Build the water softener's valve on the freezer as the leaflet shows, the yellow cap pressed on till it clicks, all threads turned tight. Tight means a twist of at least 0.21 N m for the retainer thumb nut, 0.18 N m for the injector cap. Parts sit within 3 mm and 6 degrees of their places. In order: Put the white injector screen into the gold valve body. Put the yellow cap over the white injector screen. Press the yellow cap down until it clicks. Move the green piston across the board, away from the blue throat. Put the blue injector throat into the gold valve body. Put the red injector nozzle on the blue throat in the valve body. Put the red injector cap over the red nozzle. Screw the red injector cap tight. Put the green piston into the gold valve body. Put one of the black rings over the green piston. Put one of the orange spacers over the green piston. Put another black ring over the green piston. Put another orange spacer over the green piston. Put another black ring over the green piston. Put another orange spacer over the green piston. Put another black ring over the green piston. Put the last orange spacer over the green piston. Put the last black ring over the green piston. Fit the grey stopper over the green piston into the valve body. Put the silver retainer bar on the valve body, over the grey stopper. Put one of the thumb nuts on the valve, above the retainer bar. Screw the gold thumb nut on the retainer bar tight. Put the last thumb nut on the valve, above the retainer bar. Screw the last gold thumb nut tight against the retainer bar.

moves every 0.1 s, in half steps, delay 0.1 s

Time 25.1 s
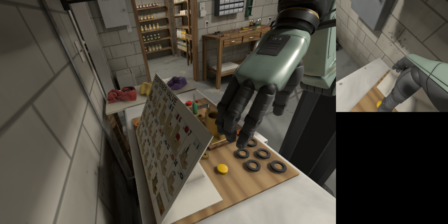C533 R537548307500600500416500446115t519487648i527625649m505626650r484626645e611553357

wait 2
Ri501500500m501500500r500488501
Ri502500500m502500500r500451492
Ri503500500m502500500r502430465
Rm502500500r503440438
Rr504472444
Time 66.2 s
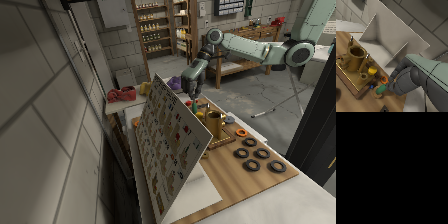C533 R517582406494600496416493446000t520544649i522569650m508552590r487548580e625549412

R500500500t501509497i501493497
R500490500t501509497i501492497m500500496r500500496
R500466500i501492498m500500496r500500497
R497442503m500500496r500500497
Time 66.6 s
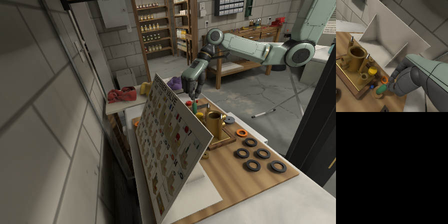C533 R517581406494600496416493446000t519546648i522568649m508552586r487548576e625549412

R485420512m500500496r500500497
R469410521502504499500t501509497m500500496r500501497
R449422537502514499500i501492497m500500496r500501497
R432442549499524498500m500500496r500501497
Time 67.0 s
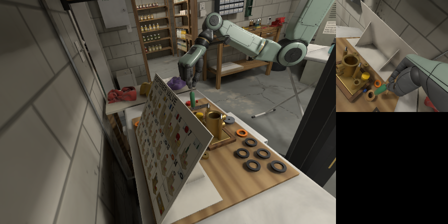C533 R514565408494600497416493447000t519546648i522567650m508552581r487549572e616547414

R424464556500530500500m500501497r500501497
R424488556501528502500
R439524544500518500500
R457558530501510502500t502509497m500501499r500502499
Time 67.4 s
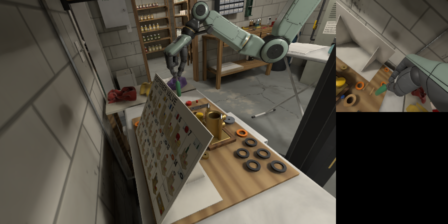C533 R498557420494600498407494465000t519546648i522567650m508553577r487550568e601542418

R478580516
R494586506
R500574500
R504556499
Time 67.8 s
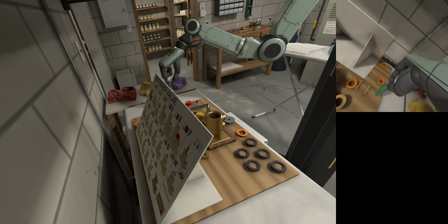C533 R492572425494600498405494469000t520546648i522567650m508554576r486552567e602542419

R504530499
hold
hold
R500500500
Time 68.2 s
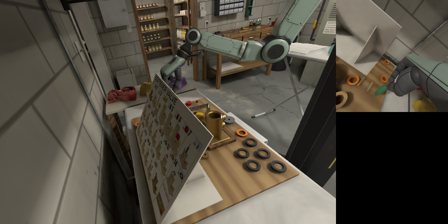C533 R492580424493600498405493469000t520546648i522567650m508554576r486552567e604543418

hold
hold
R500506500497500499500
R501512502495500498500
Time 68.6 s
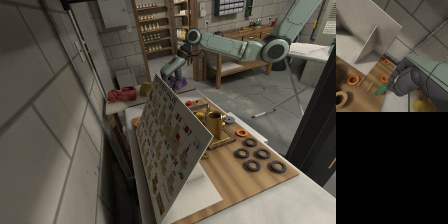C533 R492580424493600498405493469000t520546648i522567650m508554576r486552567e604543418

R499512503497500497500
R498508501
R500504500
Rt501507498i501494498
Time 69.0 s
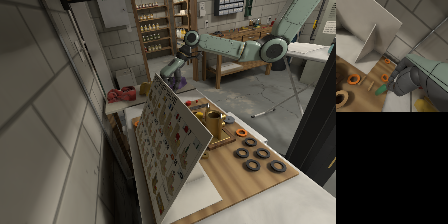C533 R492582425495600496405494469000t520546648i522567650m508554576r486552567e603543419

Rt500502499i500498499
Rt500499500i500501500
hold
Rt500499500i500501500
Ri500501500
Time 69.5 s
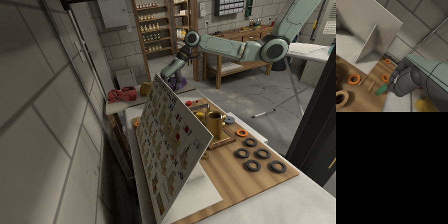C533 R492582425495600496405494469000t519544648i522569650m508554576r486552567e603543419

Rt500497500i499503500
Rt500494500i499506500m500499503r500498503
Rt500494500m500498505r500497507
Rm500499509r500497508
Rm500501506r500498508
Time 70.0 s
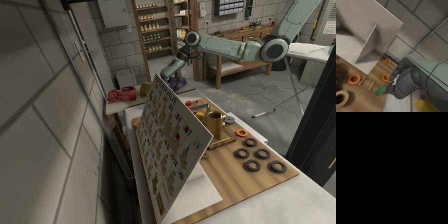C533 R492582425495600496405494469006t519538648i521575650m508552580r487549572e603543419

Rt500499500m500500504
Rm500500503r500500504
Rt500499501m500500503
hold
R500496500m500500503
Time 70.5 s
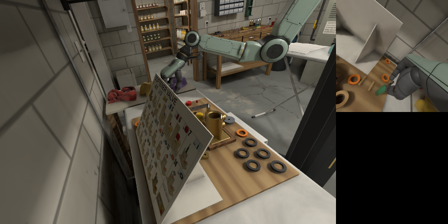C533 R492582425495600496405494469008t519537648i521575650m508553586r487548579e603543419

R500476500
R503456497
R518456485
R537472472
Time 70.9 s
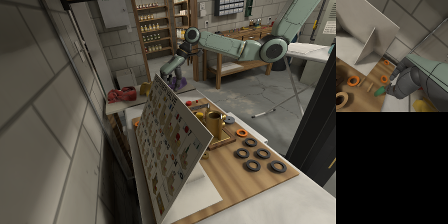C533 R492577424495600496405494469008t519537649i521575650m508553589r487548580e603543419

R552508461
R560544452502500499500
R563560451
R564560453502500499500
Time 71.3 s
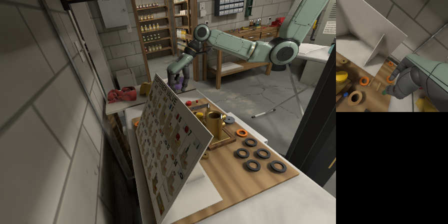C533 R503578416495600497405494469008t519537649i521575650m508553589r487548580e613546414

R561558451
R558556454
R547544465500500500500
R534530476
